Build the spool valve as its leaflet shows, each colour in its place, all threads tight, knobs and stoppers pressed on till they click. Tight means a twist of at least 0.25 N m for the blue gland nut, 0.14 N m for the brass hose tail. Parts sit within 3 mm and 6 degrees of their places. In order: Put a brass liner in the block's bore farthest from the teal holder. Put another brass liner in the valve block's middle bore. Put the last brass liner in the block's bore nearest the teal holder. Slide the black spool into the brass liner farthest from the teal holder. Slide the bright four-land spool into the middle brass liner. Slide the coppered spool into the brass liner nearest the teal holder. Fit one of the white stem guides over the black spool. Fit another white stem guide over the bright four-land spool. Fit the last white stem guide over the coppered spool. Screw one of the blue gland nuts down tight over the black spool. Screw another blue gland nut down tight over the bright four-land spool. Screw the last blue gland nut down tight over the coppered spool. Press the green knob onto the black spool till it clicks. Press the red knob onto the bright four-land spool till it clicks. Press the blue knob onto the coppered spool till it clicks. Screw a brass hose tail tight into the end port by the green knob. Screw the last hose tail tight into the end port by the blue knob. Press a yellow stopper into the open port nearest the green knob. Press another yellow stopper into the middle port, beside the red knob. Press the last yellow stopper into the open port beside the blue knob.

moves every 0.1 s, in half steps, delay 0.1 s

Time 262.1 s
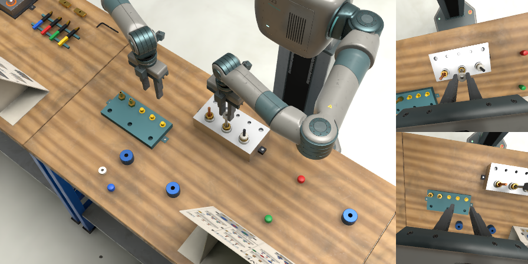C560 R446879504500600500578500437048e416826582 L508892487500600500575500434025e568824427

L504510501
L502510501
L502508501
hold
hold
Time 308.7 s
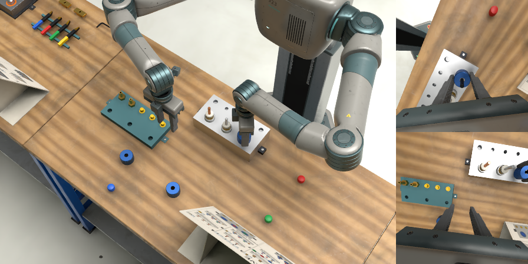C560 R458891479500600500578500438048e423831556 L523910475500600500496500400048e585828420

hold
L500498500500504500504
hold
hold
hold
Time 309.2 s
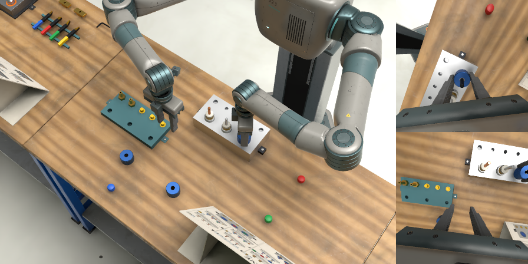C560 R458891479500600500578500438048e423831556 L523910475501600500492500400047e585828420

L500498500499530502500e499492502
L500498500500554500500
L502498501500552500500
hold
hold
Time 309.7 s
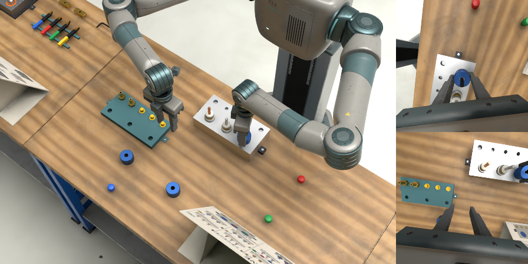C560 R458891479500600500578500438048e423831556 L523910475501600500470500405048e585827420

hold
hold
R504482486 L502496501500504500514
R505468466500502500506 L502492501500504500512
R506470429 L502476501
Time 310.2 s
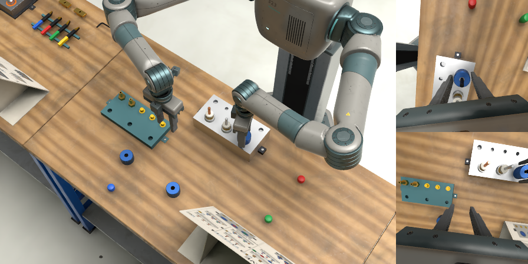C560 R458890478500600500578500438048e423831555 L523910475501600500467500406060e585827420

R507488396500502500512 L504456499500498500500
R508524376500502500500 L508428494500488500500
R510558370499504502506 L517408482500474500496
R508588376 L531402454500450500500
R509602382 L545412425500428500496e596444490
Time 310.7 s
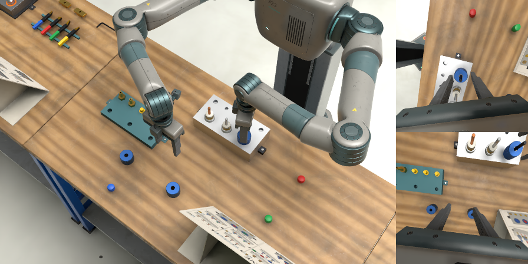C560 R459893455501600501577500436068e433831538 L524897473500600500475500403055e588820420

R507608396498502501500 L551428396500412500500
R507606413 L551444377500404500497
R503590441495502503500 L548462368498400499500
R501568467495502503500 L544478365498400499500e594498498
R499540487 L542502375499406498500e575508499
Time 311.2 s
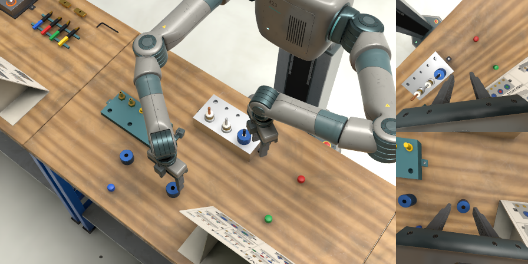C560 R460914436501600501576500435068e448842520 L534885449500600500540501408048e610812418

R499520498 L536522389498418499500e558518499
L527536420498442499500
L518538449498466499500
L509526475
hold
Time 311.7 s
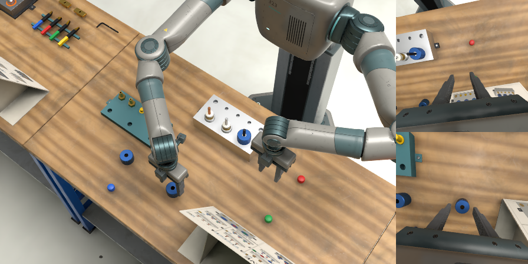C560 R460918434500600500576500435068e450845519 L540890429500600501578500437048e623815418

L499502502
hold
R501498504
hold
hold
hold
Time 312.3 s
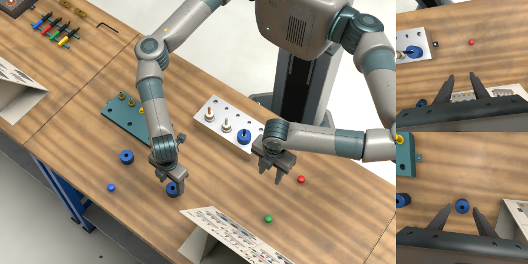C560 R460918434500600500576500435068e449845519 L540891429500600500578500437048e624816418

hold
L497496505
hold
hold
L499498502
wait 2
R501512504
R501528504
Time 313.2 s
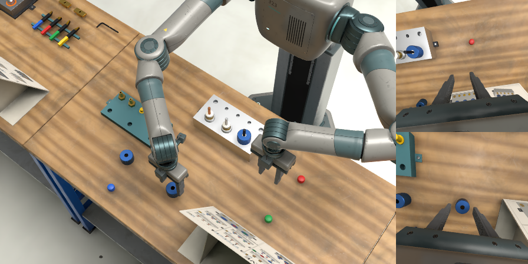C560 R460918434500600500576500435068e449845519 L540891429500600500578500437048e623816417

R501538504
R501536502
R501526502
R501514502500500500460
R501504504500500500460
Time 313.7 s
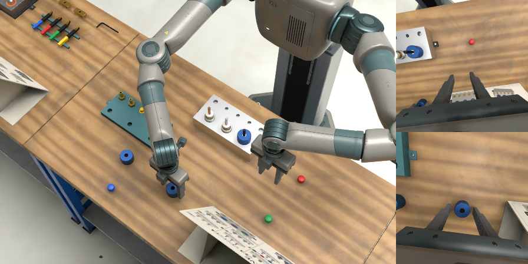C560 R460925434500600500576500435068e450849519 L540891429500600500578500437048e623816417

R501502504500500500460
R501502504500500500490
R499502504500500500490
R499502504500500500490
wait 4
R504480509500498500500
R512458518500494500500
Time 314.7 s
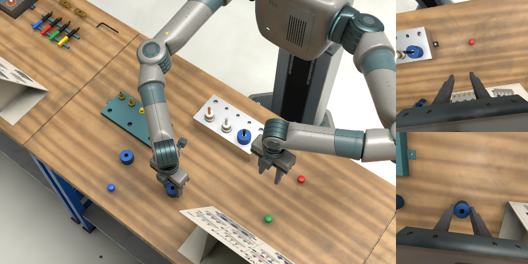C560 R460925434500600500576500435047e451849519 L540891429500600500578500437048e623816417

R533426538500476500500
R554406562500454500500
R571398583502434499500
R580394596502422499500
R587396602502414499500
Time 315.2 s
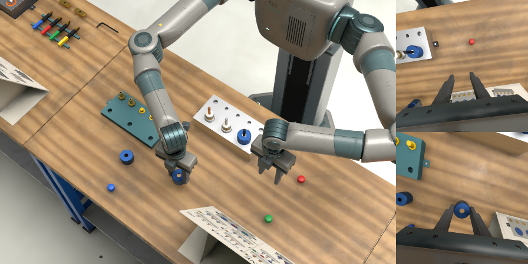C560 R468911442499600499588500453047e443841525 L540891429500600500578500437048e623816417

R588398604502412499500
R591402607502412499500
R594410612504412499500
R599428618504410499500
R602448620502412499500
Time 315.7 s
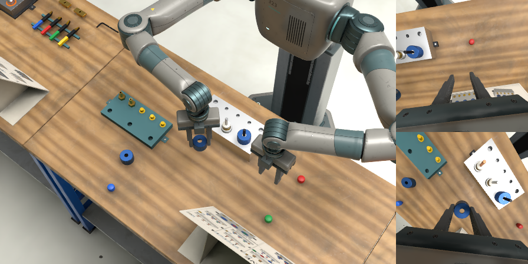C560 R487891464500600499599501514047e437830532 L540891429500600500578500437048e623816417

R598480615502424499500
R587506602502440499500
R561528572502462499500
R536536543502480499500
R516528519502492499500e501514498
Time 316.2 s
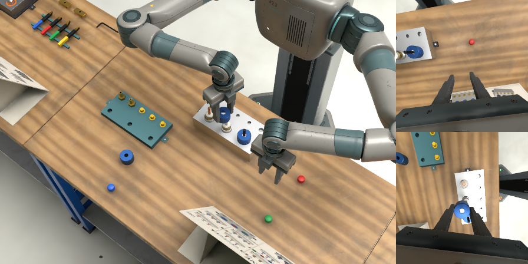C560 R506887485499600499580501560047e437829533 L540891429500600500578500437048e623816417

R506516508e498508501
hold
hold
hold
hold
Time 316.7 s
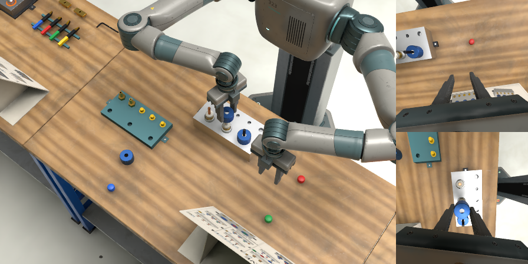C560 R508891487500600500578500563047e437831532 L540891429500600500578500437048e623817418

R499502502
R499510502
R499526502
R499542502
R499558504
R499568504
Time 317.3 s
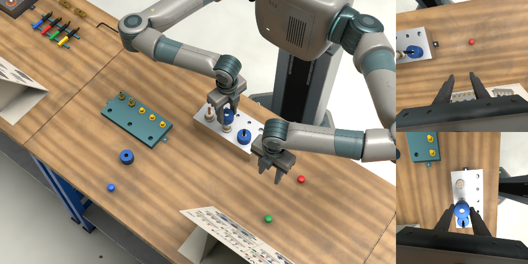C560 R508895487500600500578500563047e437833532 L540891429500600500578500437048e623817418

R499564504
R499554504
R499534502
R501516502
hold
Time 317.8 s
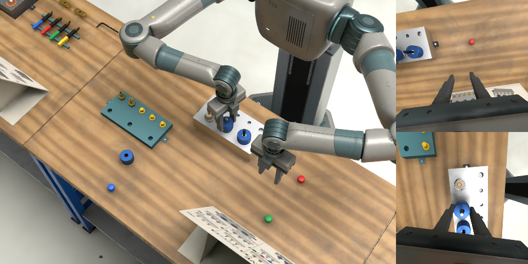C560 R508907487500600501578500563047e437842533 L540891429500600500578500437048e623817418

hold
R499500504500546500504
R499500504499592502500
R499500504499626502500
R499500504499636502500
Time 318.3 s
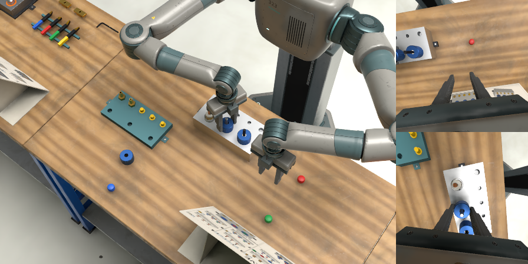C560 R508908487500600500589500545047e437843533 L540891429500600500578500437048e623817418

R499500504499638502500
R499500504499640502500
R499500504499640502500
R499500504499642502500
R501500504499640502500
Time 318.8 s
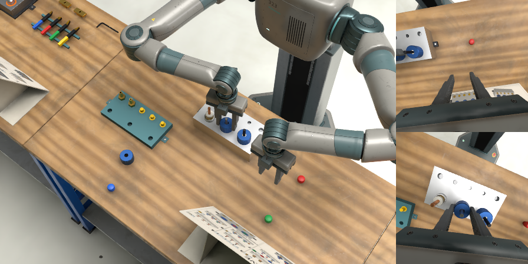C560 R508908487500600500586500448047e437846533 L540891429500600500578500437048e623817418

R501500504500640500500
R501500504500640500500
R501500504500642500500
R501500504500642500500
R501500504500644500500
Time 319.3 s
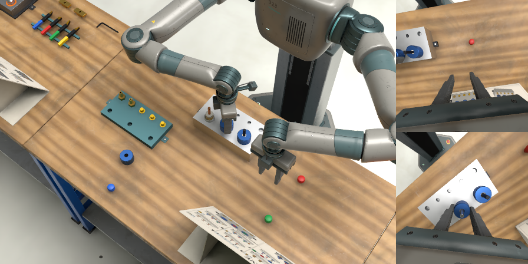C560 R508908487500600500499500400047e437849533 L540891429500600500578500437048e623817418

R501500504500646500500e499512504
R501500504500646500500
R501500504500648500500
R501500504500648500500
R501500504500648500500
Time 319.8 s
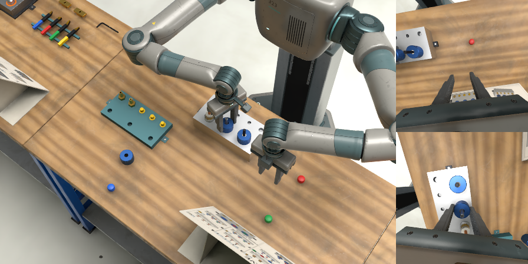C560 R508908487500600500412500452047e438851533 L540891429500600500578500437048e623816417

R501500504500648500500
R501500504500648500500
R501500504500648500500
R501500504500646500500
R501500504500646500500
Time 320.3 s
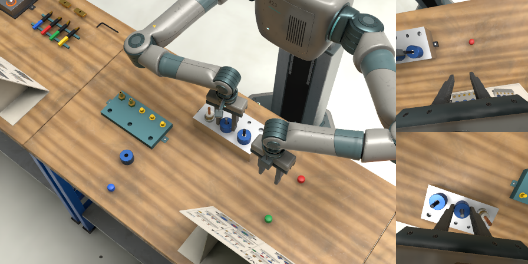C560 R508908487500600500417500556047e439855533 L540891429500600500578500437048e623816417

R501500504500648500500
R501500504500648500500
R501500502499604502500e496488499
R501500502499514502500e483416495
R501500504500430500515e481390495
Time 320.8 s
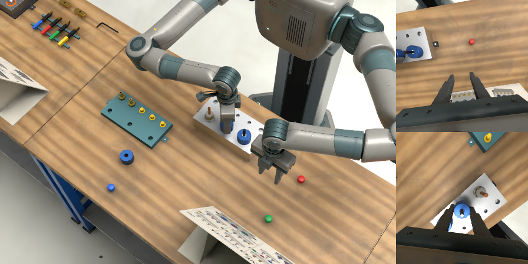C560 R508908487500600500505500600047e440859533 L540891429500600500578500437048e623816417

R501500504500378500509
R499498502500360500500e489454503
R499498502500356500500
R499498502501356498500
R499498504500354500500
